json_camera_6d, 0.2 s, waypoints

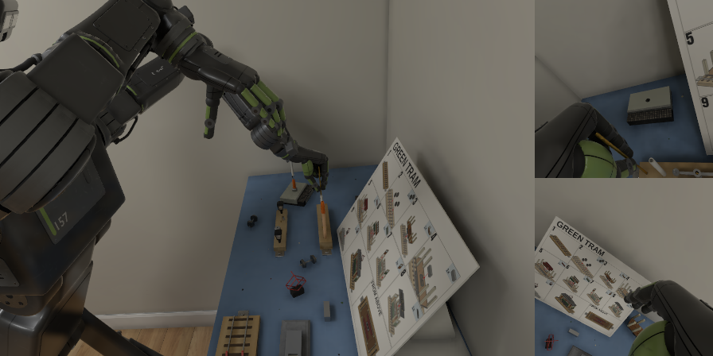R -39 -79 582, 14 86 49, 98 -5 -20, 96, tips 15 -12 123, 21 106 124, 4 106 125, -13 107 122, -28 104 102. L 149 24 1016, 27 89 38, -90 37 -24, 0, tips 15 -40 124, 16 -54 126, 6 -44 69, -10 -41 62, -21 -40 56. Base. Camera 635, -14 -86 -49
{"right": {"position": [-0.039, -0.079, 0.582], "rotation": [0.144, -0.507, 0.850, 0.980, -0.050, -0.195], "gripper": 0.096, "thumb": [0.015, -0.012, 0.123], "index": [0.021, 0.106, 0.124], "middle": [0.004, 0.106, 0.125], "ring": [-0.013, 0.107, 0.122], "little": [-0.028, 0.104, 0.102]}, "left": {"position": [0.149, 0.024, 1.016], "rotation": [0.351, 0.278, -0.894, -0.898, 0.370, -0.237], "gripper": 0.000, "thumb": [0.015, -0.040, 0.124], "index": [0.016, -0.054, 0.126], "middle": [0.006, -0.044, 0.069], "ring": [-0.010, -0.041, 0.062], "little": [-0.021, -0.040, 0.056]}, "base": [0.000, 0.000, 0.000]}

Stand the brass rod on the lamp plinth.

{"right": {"position": [-0.039, -0.079, 0.582], "rotation": [0.143, -0.508, 0.849, 0.979, -0.050, -0.196], "gripper": 0.096, "thumb": [0.015, -0.012, 0.123], "index": [0.021, 0.106, 0.124], "middle": [0.004, 0.106, 0.125], "ring": [-0.013, 0.107, 0.122], "little": [-0.028, 0.104, 0.102]}, "left": {"position": [0.147, 0.011, 1.009], "rotation": [0.352, 0.277, -0.894, -0.899, 0.367, -0.240], "gripper": 0.000, "thumb": [0.016, -0.046, 0.123], "index": [0.017, -0.048, 0.124], "middle": [0.006, -0.044, 0.068], "ring": [-0.010, -0.041, 0.061], "little": [-0.021, -0.040, 0.056]}, "base": [0.000, 0.000, 0.000]}
